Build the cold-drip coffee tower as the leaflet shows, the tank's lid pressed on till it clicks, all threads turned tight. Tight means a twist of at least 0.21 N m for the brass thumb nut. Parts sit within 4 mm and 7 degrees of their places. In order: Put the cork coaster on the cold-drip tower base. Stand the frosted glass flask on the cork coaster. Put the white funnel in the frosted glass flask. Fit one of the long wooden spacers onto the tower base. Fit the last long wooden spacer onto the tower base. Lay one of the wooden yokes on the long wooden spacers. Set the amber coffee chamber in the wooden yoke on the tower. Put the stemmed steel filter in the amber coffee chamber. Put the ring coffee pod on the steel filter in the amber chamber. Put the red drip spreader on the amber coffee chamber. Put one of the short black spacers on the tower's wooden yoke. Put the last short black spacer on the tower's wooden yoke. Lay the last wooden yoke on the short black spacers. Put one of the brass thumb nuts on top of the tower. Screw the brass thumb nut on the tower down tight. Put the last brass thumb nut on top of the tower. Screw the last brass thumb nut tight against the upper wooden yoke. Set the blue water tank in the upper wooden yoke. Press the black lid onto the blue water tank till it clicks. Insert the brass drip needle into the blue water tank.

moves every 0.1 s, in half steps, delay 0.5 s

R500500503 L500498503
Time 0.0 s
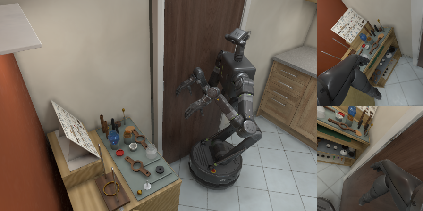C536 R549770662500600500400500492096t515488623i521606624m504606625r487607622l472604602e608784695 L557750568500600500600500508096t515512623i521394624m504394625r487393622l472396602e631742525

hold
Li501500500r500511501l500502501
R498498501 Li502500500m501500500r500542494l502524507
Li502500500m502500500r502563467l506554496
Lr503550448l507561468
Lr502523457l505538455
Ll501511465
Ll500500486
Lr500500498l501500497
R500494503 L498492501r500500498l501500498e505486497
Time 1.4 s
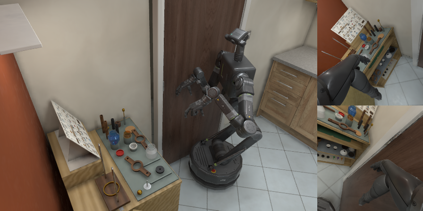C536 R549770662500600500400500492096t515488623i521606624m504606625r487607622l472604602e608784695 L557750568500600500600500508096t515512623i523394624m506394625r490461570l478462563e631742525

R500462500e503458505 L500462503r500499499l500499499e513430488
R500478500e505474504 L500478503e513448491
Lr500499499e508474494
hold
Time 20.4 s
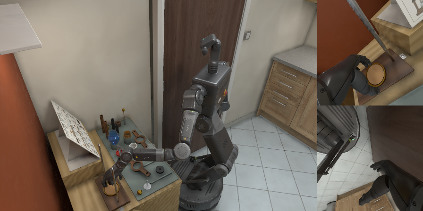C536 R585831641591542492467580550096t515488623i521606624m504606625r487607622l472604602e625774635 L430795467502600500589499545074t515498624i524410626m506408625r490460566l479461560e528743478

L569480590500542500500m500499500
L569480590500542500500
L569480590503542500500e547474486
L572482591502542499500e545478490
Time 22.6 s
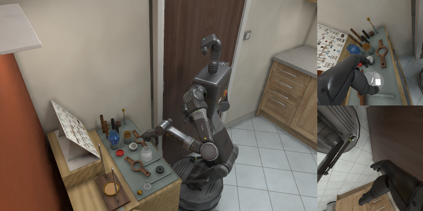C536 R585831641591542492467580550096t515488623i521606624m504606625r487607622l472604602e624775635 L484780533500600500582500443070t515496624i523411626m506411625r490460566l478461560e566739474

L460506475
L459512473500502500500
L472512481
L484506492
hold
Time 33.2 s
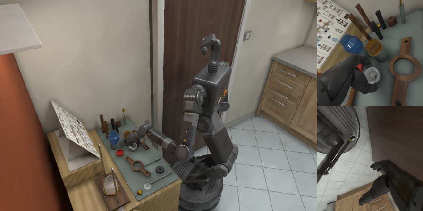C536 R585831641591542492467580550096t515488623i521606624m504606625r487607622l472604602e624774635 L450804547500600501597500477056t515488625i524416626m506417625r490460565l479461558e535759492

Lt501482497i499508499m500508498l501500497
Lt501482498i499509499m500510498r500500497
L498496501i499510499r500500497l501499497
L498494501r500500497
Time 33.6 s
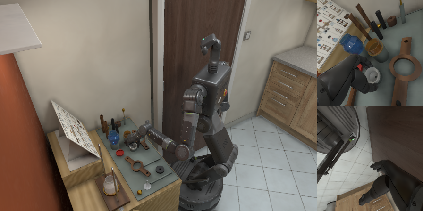C536 R585831641591542492467580550096t515488623i521606624m504606625r487607622l472604602e624774635 L450804547500600501597500477051t515488625i524422626m506422626r490460566l479461560e535759492

L500484503t501482497i499509499r500500497l500500498
L500474503r500500497l500500498
L500458503
L500450500500498500500r500499498l500499498e487484485
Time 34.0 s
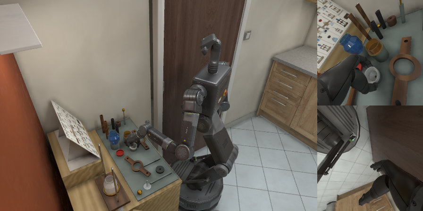C536 R585831641591542492467580550096t515488623i521606624m504606625r487607622l472604602e624774635 L450804547500600501597500477049t515485624i524422625m506421625r490460563l479461557e535759492

L500454490500496500500
L499464474500494500500
L499468447500490500500r499499499l500499499
L499464422500488500500
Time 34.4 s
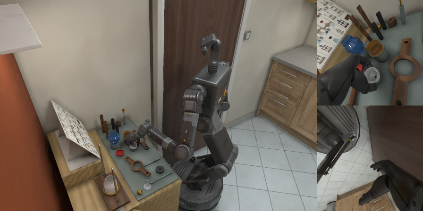C536 R585831641591542492467580550096t515488623i521606624m504606625r487607622l472604602e624774635 L450802547500600500597500477049t515486624i524422625m506422625r491460559l479460554e534759491

L498462401499484498500
L497458389499482498500t502481497r500499499
L491458384499480498500
L484460384500480500500
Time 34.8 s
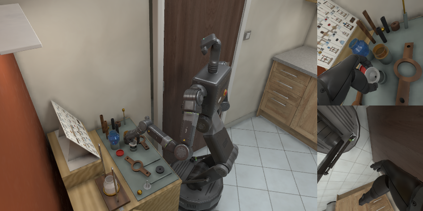C536 R585831641591542492467580550096t515488623i521606624m504606625r487607622l472604602e624774635 L450794545500600501598500480049t515486624i524422625m506422625r491459558l479459552e533756488

L471464388498480501500
L460468389497480500500
L451470390497480500500
L445470392497480500500
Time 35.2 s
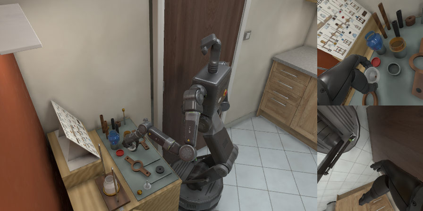C536 R585831641591542492467580550096t515488623i521606624m504606625r487607622l472604602e624774635 L450786527500600501599500489049t515486624i524422625m506422625r490458557l478458551e539749481

L443472393498480501500
L445472395498480501500
L446474396498480501500
L447476398498480501500e455468488
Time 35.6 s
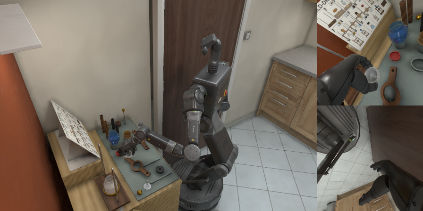C536 R585831641591542492467580550096t515488623i521606624m504606625r487607622l472604602e624774635 L446780504500600501600500503049t515486624i524422625m506422625r490458556l478458551e542745476

L453490413498482501500
L465504434497486500500
L479512463
L491512484498496501500
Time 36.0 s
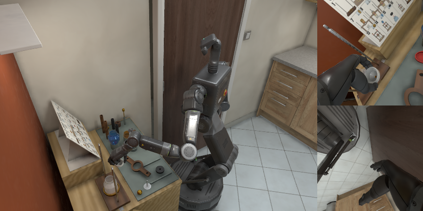C536 R585831641591542492467580550096t515488623i521606624m504606625r487607622l472604602e624774635 L435774482500600501599500516049t515486624i524422625m506422625r490458556l478458551e535740474

hold
L500502503
hold
hold
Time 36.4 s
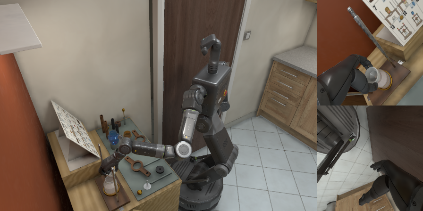C536 R585831641591542492467580550096t515488623i521606624m504606625r487607622l472604602e624775635 L426773464500600500596500528049t515486624i524422625m506422625r490458556l478458551e527735473

hold
L498504504502500499500
L498512504
L498518504
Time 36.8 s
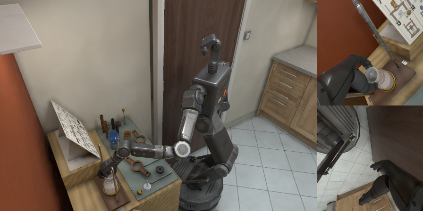C536 R585831641591542492467580550096t515488623i521606624m504606625r487607622l472604602e625775635 L425774462500600500596500529049t515486624i524422625m506422625r490458556l478458551e526735473

L500520503
L500522503
L501522502
L501520502
L500516503
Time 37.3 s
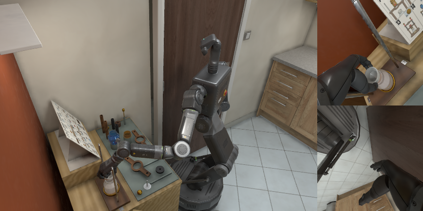C536 R585831641591542492467580550096t515488623i521606624m504606625r487607622l472604602e625775635 L425776462500600501596500529049t515486624i524422625m506422625r490458556l478458551e526736473

hold
L500502503
L500500503502500499500
hold
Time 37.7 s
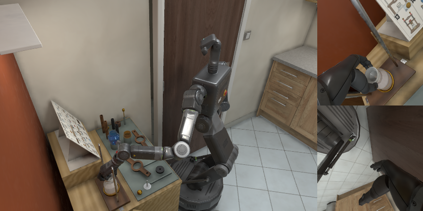C536 R585831641591542492467580550096t515488623i521606624m504606625r487607622l472604602e625775635 L425781462500600501596500529049t515486624i524422625m506422625r490458556l478458551e526737474

hold
hold
Lt500491499i500504499m500505499
L501498502t500501500i500501500m500501500
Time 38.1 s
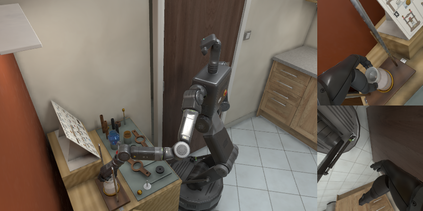C536 R585831641591542492467580550096t515488623i521606624m504606625r487607622l472604602e624775635 L425782462500600501596500529049t515486624i524422625m506422625r490458556l478458551e526738475

Li500499500m500499500
L500496503t500501500i500498500m500498500
L500486503t500501500i500497500m500497500
L500472503t500502500i500497500m500497500
L501452504t500507500i500492500m500492500r500500503l500501501
L510440510500502500500t500496500i500503500m500503500r500502510l501503508
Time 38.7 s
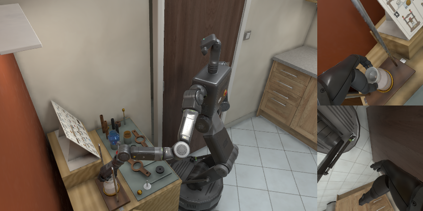C536 R585831641591542492467580550096t515488623i521606624m504606625r487607622l472604602e624775635 L425782462500600501596499529051t515487624i524422625m506422625r490458556l478458551e526738474

L532444524500508500500
L558458540500514500500t500494500i500505500m500505500
L577474556500516500500t500495500i500504500m500504500e570516494
L580484568500518500500t500496500i500502500m500502500
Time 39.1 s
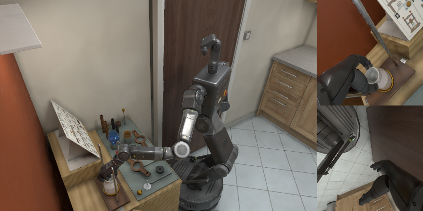C536 R585831641591542492467580550096t515488623i521606624m504606625r487607622l472604602e624775635 L425780462501600501596499529056t515489624i524419625m506418625r490458556l478458551e526737474

L560492587499522498500t500499500i500502500m500502500
L533492604499524498500t500497500i500502500m500502500
L500490618500524500500t500492499i499505499m500505499r500500498l500499498
L477488622500524500500t500499500i500501500m500501500r500501500l500499500
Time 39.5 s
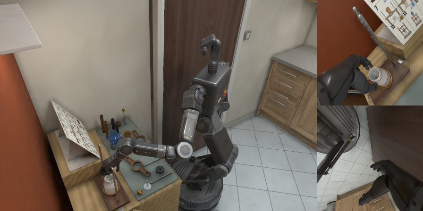C536 R585831641591542492467580550096t515488623i521606624m504606625r487607622l472604602e625775635 L430771466500600501597499525051t515486624i524421625m506421625r490460566l479461559e531737473

L459486622500522500500i500499500m500499500r500500501l500500501
L450486616502522499500r500500501
L446486614502520499500e414464503
L444486614500520500500i500499500e407454505
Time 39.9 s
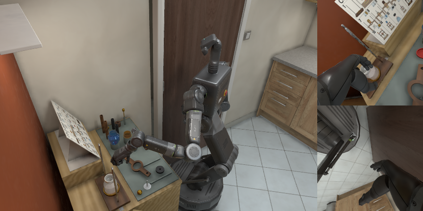C536 R585831641590542492467580550096t515488623i521606624m504606625r487607622l472604602e624774635 L443768481500600500599500512045t515483624i524424625m506423625r490460566l479461559e541740473

L442484615500520500500
L442484612501520502500
L445486606501518502500
L449488598501516502500
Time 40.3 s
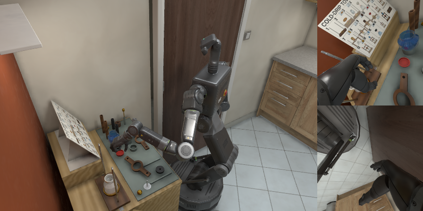C536 R585831641591542492467580550096t515488623i521606624m504606625r487607622l472604602e624774635 L436766504500600500600500496043t515482624i524425625m506424625r490460566l479461560e530737473

L448488596501518502500
L445486606503518500500
L442488612501520502500
L442488618501520502500
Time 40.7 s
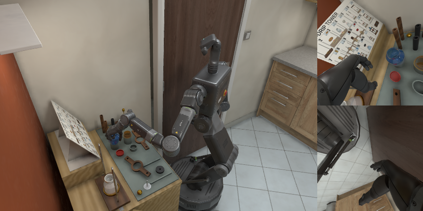C536 R585831641591542492467580550096t515488623i521606624m504606625r487607622l472604602e625775635 L425764526501600500598499483044t515482624i524424625m506424625r490460566l479461560e511727475

L444492614500520503500
L446494607500520500500
L457504587500516500500
L468510565501512502500
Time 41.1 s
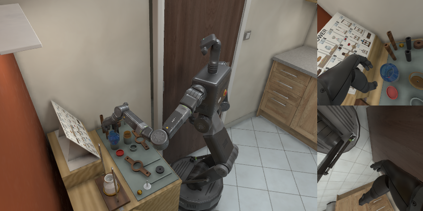C536 R585831641591542492467580550096t515488623i521606624m504606625r487607622l472604602e625775635 L415762544501600500596499472044t515482624i524424625m506424625r490460566l479461560e496727486

L482514537
L493510517501504502500
hold
hold
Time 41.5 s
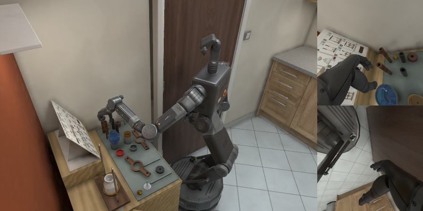C536 R585831641591542492467580550096t515488623i521606624m504606625r487607622l472604602e625775635 L404760565501600500591499459044t515482624i524424625m506424625r490460566l479461560e483733507

hold
hold
hold
L502498499
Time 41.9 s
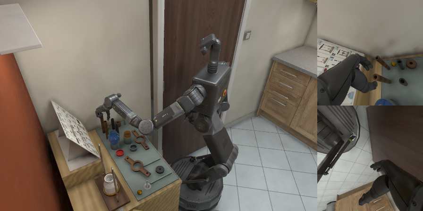C536 R584831641591542492468580550096t515488623i521606624m504606625r487607622l472604602e625775635 L399763575501600500589500454044t515482624i524424625m506424625r490460566l479461560e479734516

hold
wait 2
L503508500t500496500i500503500m500503500
L503518500t500495500i500505500m500505500
L502534499498500501500
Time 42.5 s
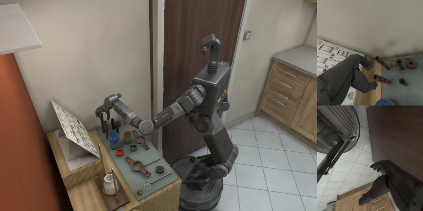C536 R584831641591542492467580550096t515488623i521606624m504606625r487607622l472604602e625775635 L399763574500600500588500453044t515482624i524424625m506424625r490460566l479461560e480734516

L502544499t500497500i500501500m500501500
L502542499t500490498i500504499m500504499r500500498l500500498
L501530502t500497499i500501500m500501500r500500499l500500499
L501516502t500489497i499506499m500506498r500500498l500500499
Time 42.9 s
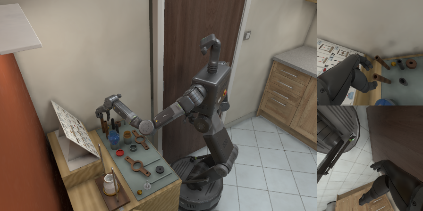C536 R585831641591542492467580550096t515488623i521606624m504606625r487607622l472604602e625775635 L399764574500600500588500453040t515480625i524425625m506425625r490460566l479461560e480734516

L501508502t499500501i500503501m500503501r500500501l500500501
Li500503501m500503501
Lt500501502i501503501m500503502
Lt500497501i500506500m500505500
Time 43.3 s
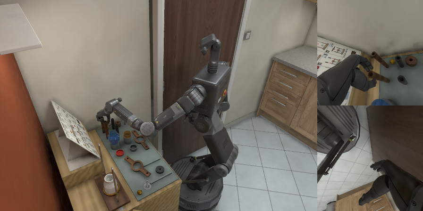C536 R585831641591542492468580550096t515488623i521606624m504606625r487607622l472604602e625775635 L399772574500600500588500453028t516473624i524430625m506430625r490460565l479461559e482737516

Lt500496500i500506500m500506500
Lt500499500i500502500m500506500
Lt500497499i500503499m500501499
Lt502484495i499508497m500505497r500500499l501500499
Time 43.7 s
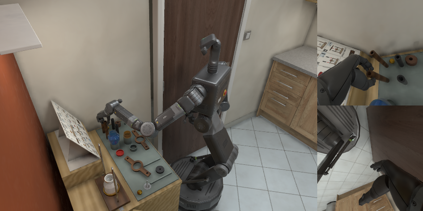C536 R585831641591542492467580550096t515488623i521606624m504606625r487607622l472604602e625775635 L399774574500600500588500453023t515471624i524433626m506433625r490460566l478461559e482738516

Lt503476492i498512496m499508495r500500497l501500497
L501496502t502480494i498510497m499507497
L501492502t502483495r500500497l501500497
L501482502t502484495r500500497l501499497
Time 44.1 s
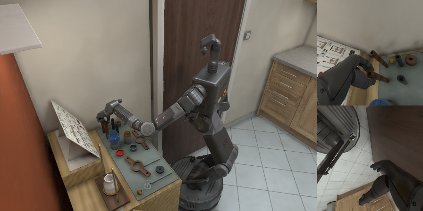C536 R585831641591542492467580550096t515488623i521606624m504606625r487607622l472604602e625775635 L399774574500600500588500453018t515471625i524437626m506439626r490460566l478461559e482738516

L501470502t502485495i498510497m500506498
L500448503t502486496r500500497l500500498
L500426503500498500500i498509497r500500497l500500498
L501402502500496500500m500505498l500500498
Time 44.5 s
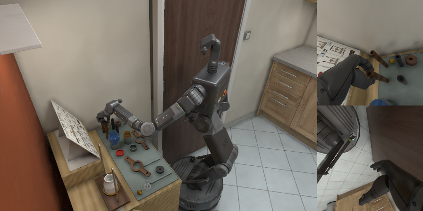C536 R584831641591542492468580550096t515488623i521606624m504606625r487607622l472604602e625775635 L399774574500600500588500453015t515468624i524437626m506439625r490460563l479461557e482738516

L502394499499494498500t502486496r500499498l500499498
L506396484499492498500
L512408465500488500500
L521420436500482500500r499499499l500499499
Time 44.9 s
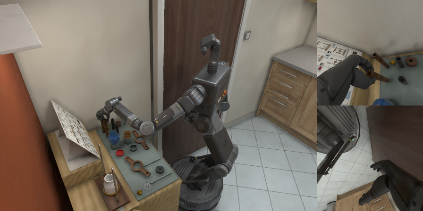C536 R584831641591542492468580550096t515488623i521606624m504606625r487607622l472604602e625775635 L399767574500600500588500453015t515468624i524437626m506439625r490460560l479460554e481736515

L527430414500478500500
L531434399500476500500
L532436396500476500500t502485495i499510497r500498499
L531434399499476498500
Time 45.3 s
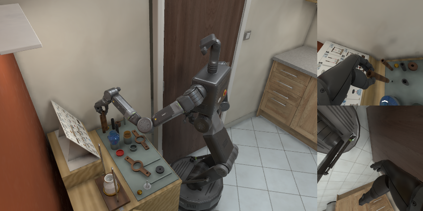C536 R584832641591542492468580550096t515488623i521606624m504606625r487607622l472604602e625775635 L400748572500600499590500457015t515468624i524437626m506439625r491459557l479460552e477729516

L530434400499476498500
L530434400499476498500
L530434397500476500500
L531436399500476500500t502484495m500506497
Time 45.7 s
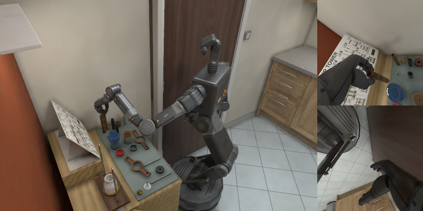C536 R584831641591542492468580550096t515488623i521606624m504606625r487607622l472604602e624775635 L405734554499600500596501471015t515468624i524437626m506439625r490459557l478459551e480724505

L530434397499474498500
L528434399499474498500
L530434400499476498500i498510497
L530434400500476500500
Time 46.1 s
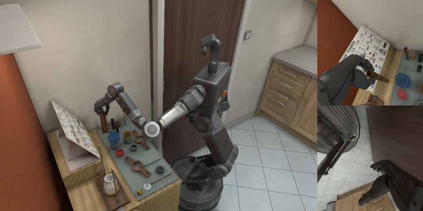C536 R585831641591542492467580550096t515488623i521606624m504606625r487607622l472604602e625775635 L411722534500600500599500487015t515468624i524438626m506439625r490457556l478459551e485717492

L530434400500476500500
L528436399498474501500
L528436399497474500500
L528436399499474498500
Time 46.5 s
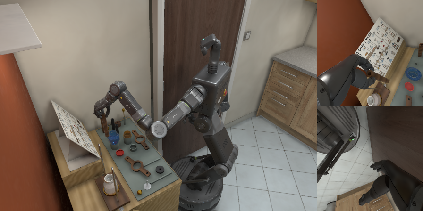C536 R585831641591542492467580550096t515488623i521606624m504606625r487607622l472604602e625775635 L417709514500600500600500505015t515468624i524438626m506439625r490457556l478459551e493708481

L530436400499476498500
L530434400497476500500
L528434399497476500500
L528434399499474498500
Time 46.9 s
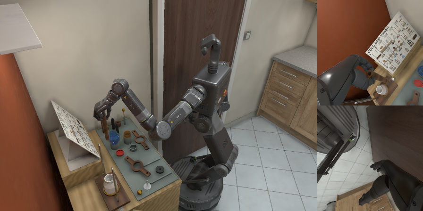C536 R585831641591542492467580550096t515488623i521606624m504606625r487607622l472604602e625775635 L423697494499600501598501521015t515468624i524437626m506439625r490457556l478459551e497703477

L530434400500474500500
L529436403498476501500
L527440410498478501500
L521454423497480500500i498511496m501506498
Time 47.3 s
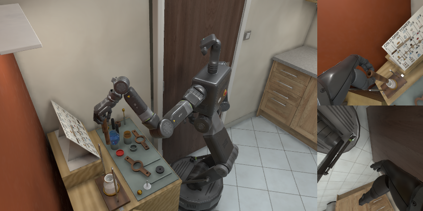C536 R585831641591542492467580550096t515488623i521606624m504606625r487607622l472604602e625775635 L429684473500600500593500537015t515468624i524437626m506439625r490457556l478459551e499697474

L515474442497484500500
L509512464497488500500
L503546480500490500500
L498578494500492500500
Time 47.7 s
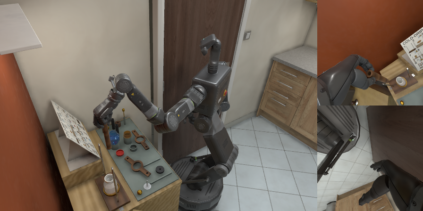C536 R585831641591542492467580550096t515488623i521606624m504606625r487607622l472604602e625775635 L435672453500600501586500552015t515468624i524437626m506439625r490457556l478459551e505684471

L497590502
L496582508497496500500
L499564508499496498500
L502538506
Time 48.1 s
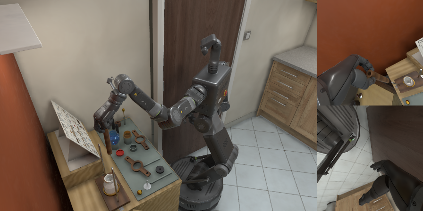C536 R585831641590542492467580550096t515488623i521606624m504606625r487607622l472604602e624775635 L438670442500600500580500560015t515468624i524438625m507439625r490457556l478459551e508677471

L503516505
hold
hold
hold
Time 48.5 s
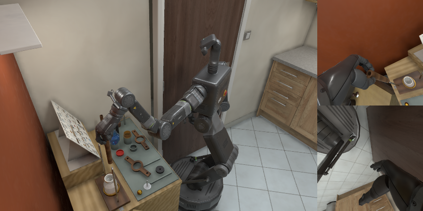C536 R584831641591542492467580550096t515488623i521606624m504606625r487607622l472604602e624775635 L437686441499600500578500563015t515468624i524438625m507439625r490457556l478459551e497699476

hold
L500498503
hold
L500502503
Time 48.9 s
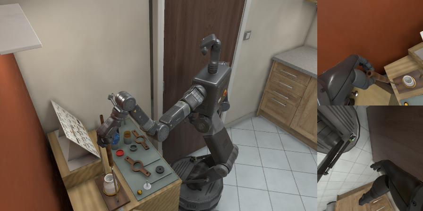C536 R585831641590542492467580550096t515488623i521606624m504606625r487607622l472604602e625775635 L438690442500600500577500564015t515468624i524438625m507439625r490457556l478459551e494705479

L501508504498500501500
L501516504
L501522504
L500520503
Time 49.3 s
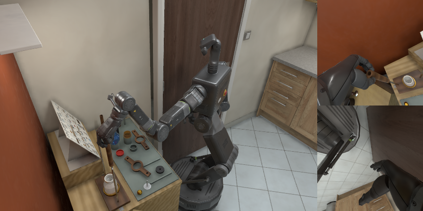C536 R585831641591542492467580550096t515488623i521606624m504606625r487607622l472604602e625775635 L438690442500600500577500564015t515468624i524438625m507439625r490457556l478459551e494705479

L500514503
L500506503497498500500
hold
hold
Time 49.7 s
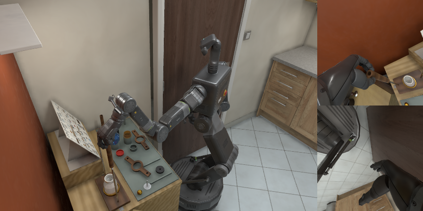C536 R585831641591542492467580550096t515488623i521606624m504606625r487607622l472604602e625775635 L438693442499600500577501564015t515468624i524438625m507439625r490457556l478459551e494707480

hold
Lt503484495
hold
L497496507
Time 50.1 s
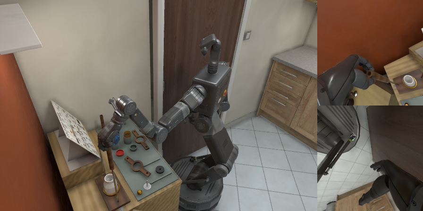C536 R585831641591542492467580550096t515488623i521606624m504606625r487607622l472604602e625775635 L438696441500600499577501564015t515468624i524438625m507439625r490457556l478459551e493711482

hold
hold
hold
L498508504e506510498
L498522504e502520503
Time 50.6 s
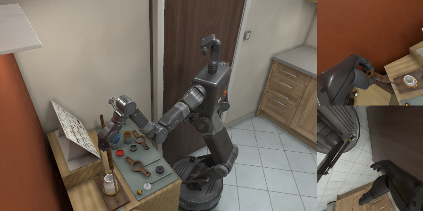C536 R585831641591542492467580550096t515488623i521606624m504606625r487607622l472604602e625775635 L438696441500600499577501564015t515468624i524438625m507439625r490457556l478459551e493711482

L500546503
L500562503
L500564503503500500500
L500556503504500502500
